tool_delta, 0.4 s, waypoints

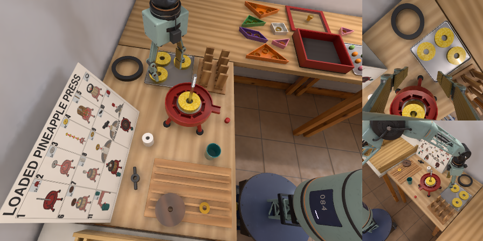R -14 558 512, 3 100 -2, 79 -1 61, 104. Base. Camera 680, 7 89 44, 100 -8 0

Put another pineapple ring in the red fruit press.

R579506552501504500500 B500500500
